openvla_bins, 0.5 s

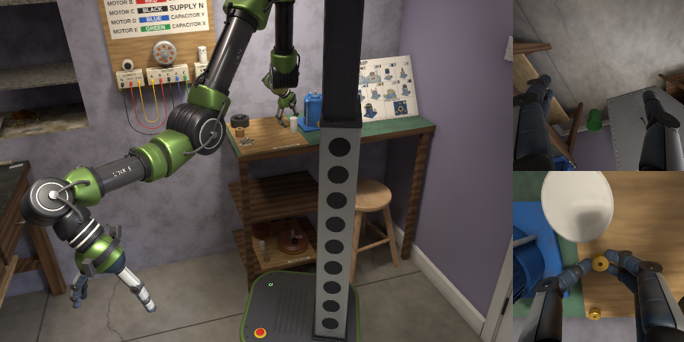R 149 -229 1997, 5 87 49, -94 20 -27, 16, tips 0 -17 145, 12 17 146, -12 17 146. L -276 252 804, 5 87 49, 98 5 -19, 126, tips 0 75 145, 12 -74 147, -12 -74 147. Base. Camera 806, -5 -87 -49

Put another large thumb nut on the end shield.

131 79 106 128 128 128 2 128 128 128 128 128 128 128 128 128 128 128 128 128 128 128 255 128 128 128 128 128 128 128 128 128 128 128 128
